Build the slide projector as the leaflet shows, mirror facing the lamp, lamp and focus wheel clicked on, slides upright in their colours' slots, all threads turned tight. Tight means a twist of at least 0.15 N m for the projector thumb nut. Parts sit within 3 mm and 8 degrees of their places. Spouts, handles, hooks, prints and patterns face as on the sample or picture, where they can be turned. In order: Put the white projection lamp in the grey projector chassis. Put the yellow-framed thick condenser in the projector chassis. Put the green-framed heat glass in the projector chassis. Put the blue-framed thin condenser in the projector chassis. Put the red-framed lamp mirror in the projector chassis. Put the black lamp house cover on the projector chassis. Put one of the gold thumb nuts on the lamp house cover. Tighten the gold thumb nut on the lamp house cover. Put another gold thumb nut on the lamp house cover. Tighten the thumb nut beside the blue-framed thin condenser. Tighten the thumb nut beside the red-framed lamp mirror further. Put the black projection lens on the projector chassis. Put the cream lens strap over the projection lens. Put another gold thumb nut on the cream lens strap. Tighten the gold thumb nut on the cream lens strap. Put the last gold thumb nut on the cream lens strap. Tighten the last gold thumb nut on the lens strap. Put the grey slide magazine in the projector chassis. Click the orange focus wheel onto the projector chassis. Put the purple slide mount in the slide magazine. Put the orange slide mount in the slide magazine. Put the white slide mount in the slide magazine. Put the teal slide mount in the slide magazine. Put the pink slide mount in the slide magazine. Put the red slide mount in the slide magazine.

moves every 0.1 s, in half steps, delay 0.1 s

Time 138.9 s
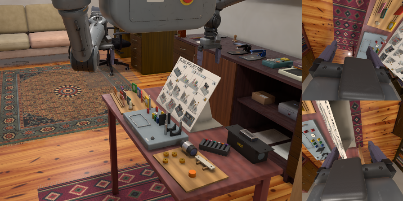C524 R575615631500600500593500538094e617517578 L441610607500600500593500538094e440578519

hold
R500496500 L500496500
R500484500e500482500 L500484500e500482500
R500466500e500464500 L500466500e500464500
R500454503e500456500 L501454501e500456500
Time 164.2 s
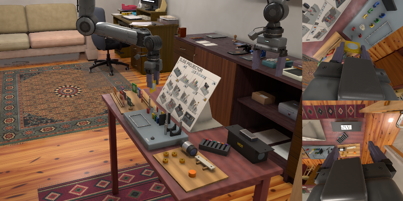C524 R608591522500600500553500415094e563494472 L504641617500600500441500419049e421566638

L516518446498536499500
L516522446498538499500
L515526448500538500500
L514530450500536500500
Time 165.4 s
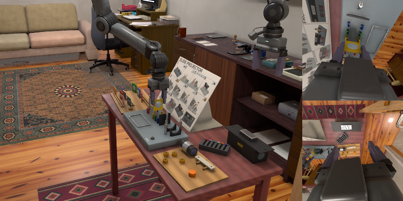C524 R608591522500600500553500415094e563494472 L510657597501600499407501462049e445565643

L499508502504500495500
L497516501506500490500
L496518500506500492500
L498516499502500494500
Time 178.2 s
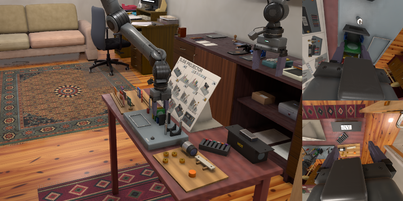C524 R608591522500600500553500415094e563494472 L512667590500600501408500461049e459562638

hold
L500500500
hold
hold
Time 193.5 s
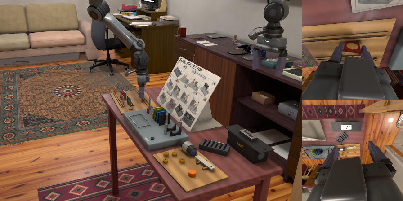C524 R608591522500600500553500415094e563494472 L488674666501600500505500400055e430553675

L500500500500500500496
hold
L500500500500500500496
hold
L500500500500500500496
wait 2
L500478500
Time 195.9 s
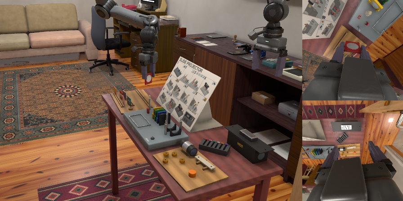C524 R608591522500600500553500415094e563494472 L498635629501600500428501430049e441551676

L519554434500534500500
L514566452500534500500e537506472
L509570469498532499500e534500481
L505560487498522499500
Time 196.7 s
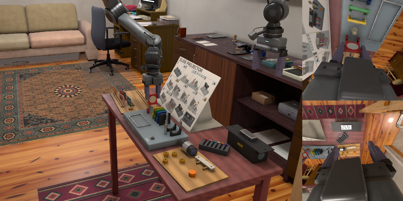C524 R608591522500600500553500415094e563494472 L503656613501600500408501462049e454555665

hold
L501510498502500494500
L501518498504500491500
L496520498504500491500
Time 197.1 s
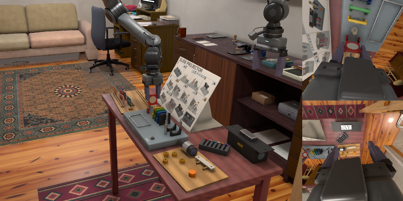C524 R608591522500600500553500415094e563494472 L503658613503600501408504462049e454555665

L497516501
L496510500502500496500
L496504498
L496504498499500502500
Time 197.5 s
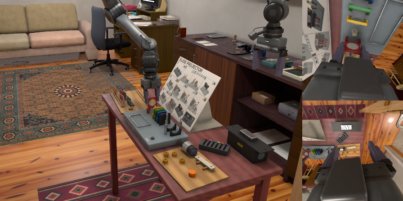C524 R608591522500600500553500415094e563494472 L502661613507600502408508462049e453555665

L498508499498500506500
L503520499496500509500
L503530499495500511500
L503528499496500509500
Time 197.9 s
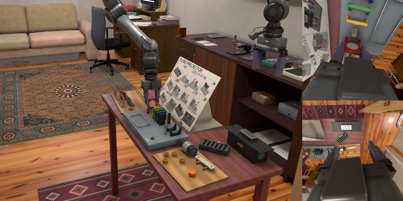C524 R608591522500600500553500415094e563494472 L503664613503600501408503462049e455556662

L502520501498500506500
L502510501
hold
hold
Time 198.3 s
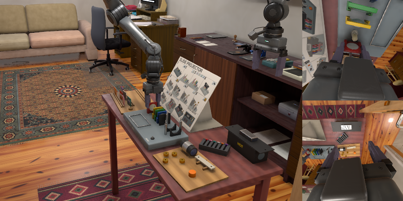C524 R608591522500600500553500415094e563494472 L503667613499600499408499462049e457557660

hold
L500500500500500500510
L500500500500500500507
hold
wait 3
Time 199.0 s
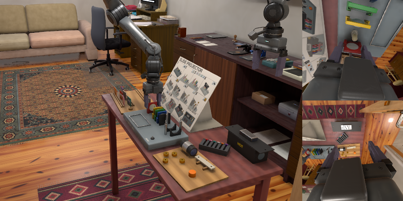C524 R608591522500600500553500415094e563494472 L503667613499600499408499462057e457557660

hold
hold
hold
R500486500500498500460 L500480500
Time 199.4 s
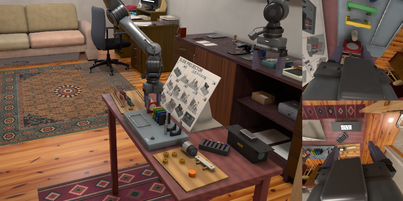C524 R608591522500600500553500415094e563494472 L503667613499600499408499462056e457557660

R499474502500496500460 L500458500500498500503
R499490508500490500460 L499434508500492500500
R495518511500484500500 L492420514500484500500
R493544512500478500500 L484422528500476500500e465490537
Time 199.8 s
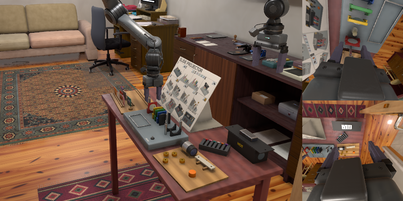C524 R607590523500600500559500419094e563493472 L502654614500600499410499456059e452555666

R496556509500470500500 L475432539500468500500
R498562510500466500500 L469446554502464501500
R495566511500464500460 L464460561501464503500
R494566508500462500473 L462472566499464502500
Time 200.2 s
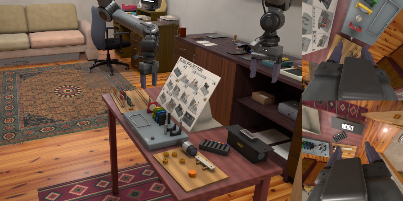C524 R606604526500600500577500436060e565499477 L496641625500600499424499435059e441553674

R496566509501462498500 L460480570500464500500
R496566509501464498500 L458486569500466500500
R496566509500464500500 L458490569500466500500
R498564510500464500500 L459494572500464500500
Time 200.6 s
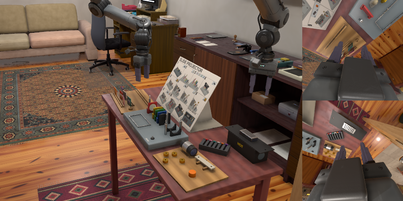C524 R606616527500600500591500458048e567503481 L488638638500600499441499419059e431549681

R498566510500462500500e510526534 L459498572500464500500
R496566509501462498500e511526537 L458502571500466500500
R498564510501464498500 L458504571500466500500
R494566508500464500500 L459506572500464500500
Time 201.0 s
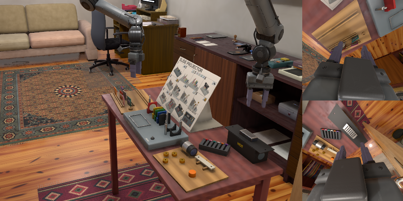C524 R605631530500600500599500485048e569510489 L479638654500600499465499406059e418541688

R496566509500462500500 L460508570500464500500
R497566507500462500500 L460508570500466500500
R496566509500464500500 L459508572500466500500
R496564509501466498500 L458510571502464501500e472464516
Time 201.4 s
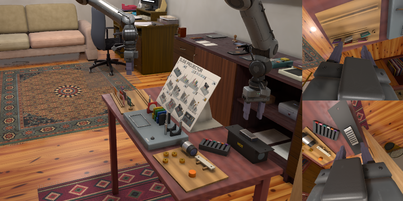C524 R604648532499600500599501517048e569520501 L469640672500600499495499400059e406532692

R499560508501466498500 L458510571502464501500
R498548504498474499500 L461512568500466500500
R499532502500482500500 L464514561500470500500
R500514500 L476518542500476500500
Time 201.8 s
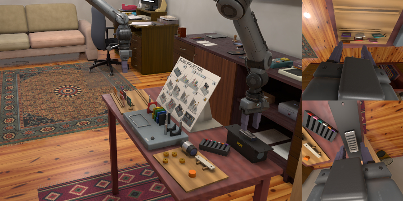C524 R604658533500600500593500537048e567528510 L461642687500600500521500402059e402526695

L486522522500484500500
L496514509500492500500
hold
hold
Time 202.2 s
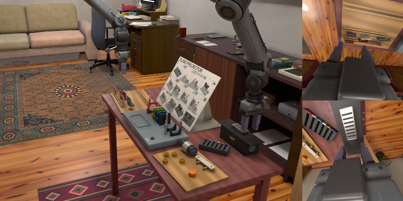C524 R604659533500600500593500538048e566528510 L459645690500600500528500404059e401526694

hold
R498484504
R495470513
R491470533 L501500498
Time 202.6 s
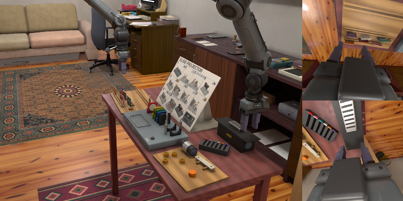C524 R603656534500600500593500537048e567527509 L459645690500600500528500404059e401526694

R481484557500498500500
R474504574
R474520574498500499500e497518555
R478528554
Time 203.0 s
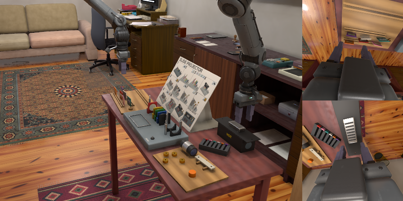C524 R598655548500600500593500538048e568527514 L459645690500600500528500404059e401526694

R489526532
R496516509
hold
R500500500
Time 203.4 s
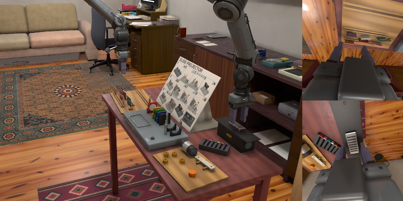C524 R597659552500600499593500538048e566530519 L459645690500600500528500404059e401526694

hold
hold
hold
R501516503
R500532504502500501500
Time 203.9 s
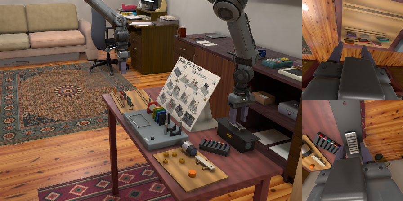C524 R597659552500600500593500538048e566531520 L459645690500600500528500404059e401526694

R498538506
R500532500
R500518500
hold
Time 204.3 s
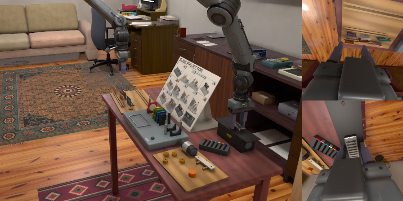C524 R597666553500600500593500538048e562536526 L459645690500600500528500404059e401526694

hold
R500500500500500500493
R500500500
hold
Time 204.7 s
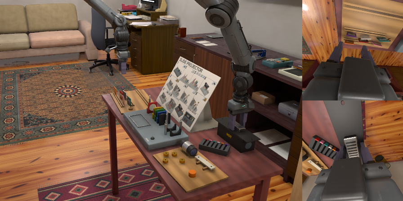C524 R597667553500600500593500538048e562536526 L459645690500600500528500404059e401526694

hold
R500500500500500500493
hold
R500500500500500500493
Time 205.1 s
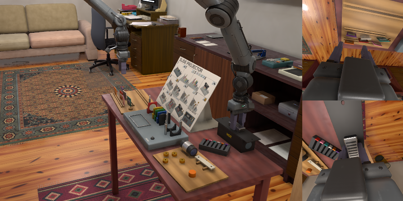C524 R597667553500600500593500538034e562536526 L459645690500600500528500404059e401526694

hold
R500500500500500500493
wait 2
R498480499
R495458496
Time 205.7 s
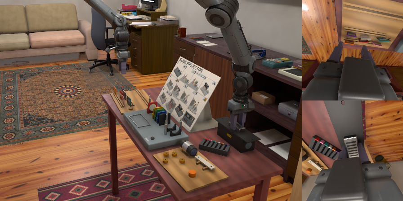C524 R597667553500600500592500538034e562536526 L459645690500600500528500404059e401526694

R488432486
R472416480
R453416472e525434409
R437426470e511442416
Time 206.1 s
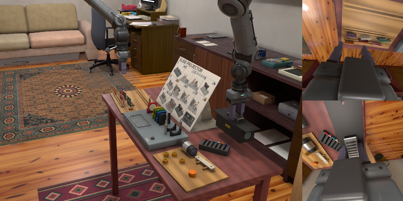C524 R591649549501600500593499538034e569522506 L459645689500600500528500404059e401526694

R420436473e500452422
R411446478
R404456491
R401464504
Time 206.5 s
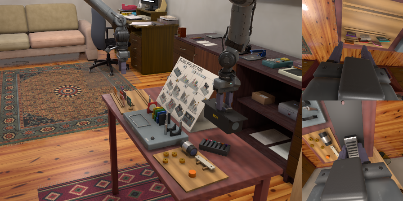C524 R572637544500600500593499538034e568514491 L459645689500600500528500404059e401526694

R399470519
R403474531
R406480543e505518530
R411484554500498500500e508526549
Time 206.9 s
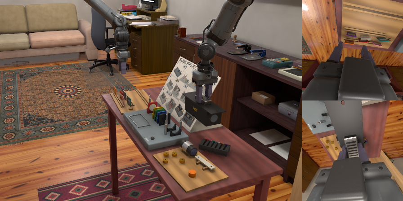C524 R550631550500600500593500538034e568516492 L459645689500600500528500404059e401526694

R416486562e507534561
R418488568e504540573
R424490573e500542584
R428492579e494542593
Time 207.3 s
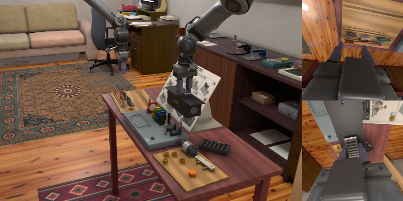C524 R534629563501600500592499539034e569522503 L459645690500600500528500404059e401526694

R433496583e487542599
R437498584e480538600
R439504585e471536601
R441514584e463534595
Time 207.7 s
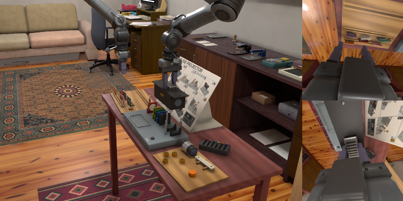C524 R518628583500600500592500539034e564533530 L459645690500600500528500404059e401526694

R449528576e460532581
R461536562e461528562
R479540535e474520532
R495536513502500501500 L500500500
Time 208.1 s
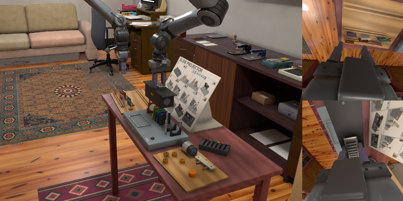C524 R509636597500600500592500539034e556539544 L458645690500600500528500404059e401526694

R499522502
hold
R500498500
hold
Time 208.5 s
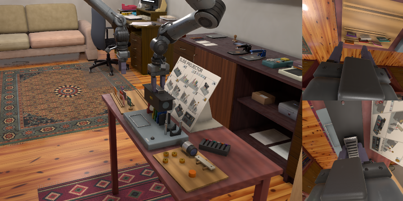C524 R509639597500600501592500539034e555540544 L459645690500600500528500404059e401526694

hold
hold
R502514501
R503528503497500501500
R499536502
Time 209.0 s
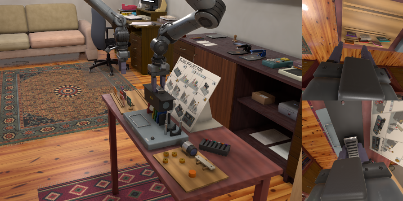C524 R510640597500600501592500539034e554540544 L459645690500600500528500404059e401526694

R499540502
R501544498
R501542498
R500534500
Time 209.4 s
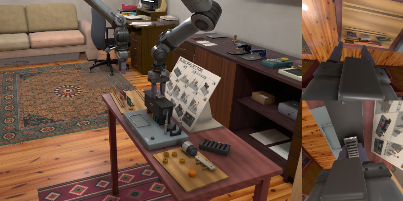C524 R510649597499600499592501539034e551543545 L459645690500600500528500404059e401526694

R500528500
R500524500
R500522500
R500512500
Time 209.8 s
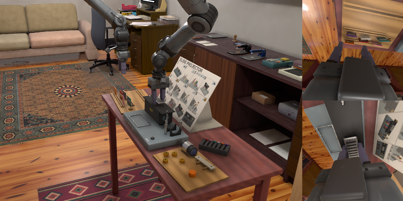C524 R510657597499600500592501539034e547546546 L459645690500600500528500404059e401526694

hold
R501500498500500500500
hold
hold
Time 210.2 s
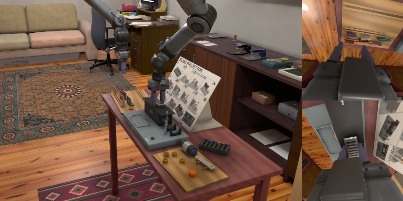C524 R510658597500600501592500539034e548546545 L459645690500600500528500404059e401526694

R500502500498500499510
R500502500498500499508
hold
hold
hold
